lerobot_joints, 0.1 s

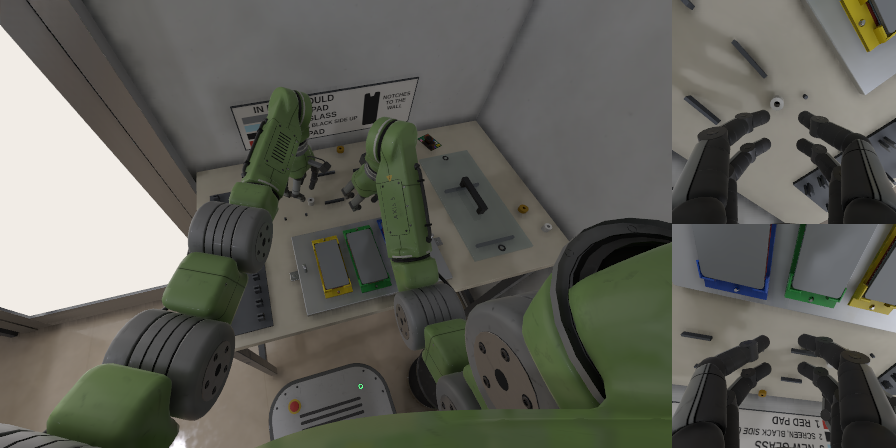R joints 3 -12 56 80 131 138 22, 532 -207 88, 27 5 -96, -24 97 -2, 31, tips 18 -23 146, 18 24 146, -18 24 146, -18 -24 147. L joints -25 46 28 22 140 118 123, 620 -59 59, -1 1 -100, -73 68 2, 31, tips 18 23 146, 18 -24 146, -18 -23 146, -18 23 147. Torso joints 692. Base. Head -15 58. Camera 101 -20 698, 51 -14 -85, -26 -97 0
{"right_j1.pos": 3.0, "right_j2.pos": -12.3, "right_j3.pos": 56.2, "right_j4.pos": 79.9, "right_j5.pos": 131.1, "right_j6.pos": 138.0, "right_j7.pos": 22.2, "right_grip.pos": 24, "right_thumb_x.pos": 18.1, "right_thumb_y.pos": -23.1, "right_thumb_z.pos": 146.4, "right_index_x.pos": 18.4, "right_index_y.pos": 23.6, "right_index_z.pos": 146.4, "right_middle_x.pos": -18.4, "right_middle_y.pos": 23.8, "right_middle_z.pos": 146.4, "right_ring_x.pos": -18.4, "right_ring_y.pos": -23.6, "right_ring_z.pos": 146.6, "left_j1.pos": -25.4, "left_j2.pos": 45.5, "left_j3.pos": 28.0, "left_j4.pos": 21.7, "left_j5.pos": 140.0, "left_j6.pos": 118.1, "left_j7.pos": 122.5, "left_grip.pos": 24, "left_thumb_x.pos": 18.4, "left_thumb_y.pos": 23.0, "left_thumb_z.pos": 146.4, "left_index_x.pos": 18.4, "left_index_y.pos": -23.6, "left_index_z.pos": 146.3, "left_middle_x.pos": -18.4, "left_middle_y.pos": -23.1, "left_middle_z.pos": 146.2, "left_ring_x.pos": -18.4, "left_ring_y.pos": 23.4, "left_ring_z.pos": 146.8, "t1.pos": 691.8, "forward.pos": 0.0, "left.pos": 0.0, "turn_left.pos": 0.0, "pan.pos": -14.9, "tilt.pos": 57.9}

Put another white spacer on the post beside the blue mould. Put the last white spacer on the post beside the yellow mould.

{"right_j1.pos": 8.5, "right_j2.pos": -15.9, "right_j3.pos": 58.0, "right_j4.pos": 82.3, "right_j5.pos": 125.8, "right_j6.pos": 139.8, "right_j7.pos": 24.3, "right_grip.pos": 24, "right_thumb_x.pos": 18.1, "right_thumb_y.pos": -23.2, "right_thumb_z.pos": 146.3, "right_index_x.pos": 18.4, "right_index_y.pos": 23.7, "right_index_z.pos": 146.4, "right_middle_x.pos": -18.4, "right_middle_y.pos": 23.9, "right_middle_z.pos": 146.3, "right_ring_x.pos": -18.4, "right_ring_y.pos": -23.7, "right_ring_z.pos": 146.6, "left_j1.pos": -26.0, "left_j2.pos": 48.6, "left_j3.pos": 23.5, "left_j4.pos": 21.4, "left_j5.pos": 142.3, "left_j6.pos": 114.2, "left_j7.pos": 123.5, "left_grip.pos": 24, "left_thumb_x.pos": 18.4, "left_thumb_y.pos": 23.1, "left_thumb_z.pos": 146.3, "left_index_x.pos": 18.4, "left_index_y.pos": -23.6, "left_index_z.pos": 146.3, "left_middle_x.pos": -18.4, "left_middle_y.pos": -23.2, "left_middle_z.pos": 146.2, "left_ring_x.pos": -18.4, "left_ring_y.pos": 23.5, "left_ring_z.pos": 146.7, "t1.pos": 691.8, "forward.pos": 0.0, "left.pos": -0.1, "turn_left.pos": 0.0, "pan.pos": -14.9, "tilt.pos": 57.8}
